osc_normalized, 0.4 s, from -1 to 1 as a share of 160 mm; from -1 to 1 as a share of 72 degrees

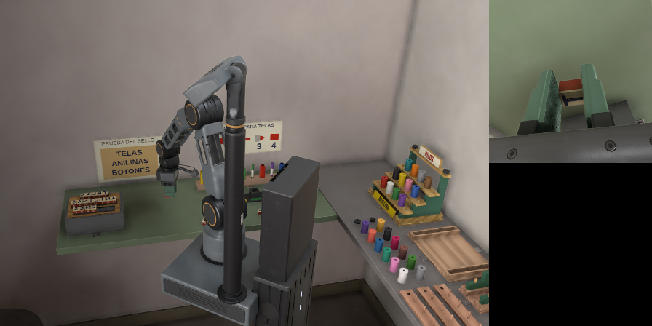R 386 -167 120, -1 0 -100, -43 90 0, 23. Base. Camera -564 1139 1095, 39 -79 -47, -89 -45 3

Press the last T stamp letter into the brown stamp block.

[0.497, 0.474, 0.013, 0.002, 0.000, 0.094, 1.00, 0.000, 0.000, 0.000]
